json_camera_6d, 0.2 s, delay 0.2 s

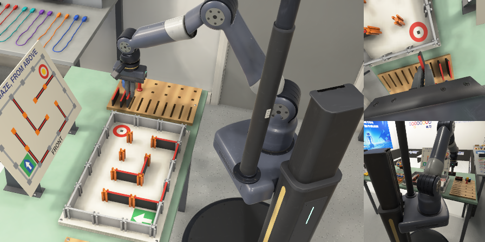R -187 -102 1637, -7 72 69, -98 -19 11, 5. Base. Camera 1168, 7 -73 -68
{"arm": {"position": [-0.187, -0.102, 1.637], "rotation": [-0.208, 0.663, -0.719, -0.976, -0.191, 0.106], "gripper": 0.005}, "base": [0.000, 0.000, 0.000]}

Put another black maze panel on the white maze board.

{"arm": {"position": [-0.187, -0.037, 1.562], "rotation": [-0.208, 0.660, -0.722, -0.976, -0.190, 0.108], "gripper": 0.000}, "base": [0.000, 0.000, 0.000]}
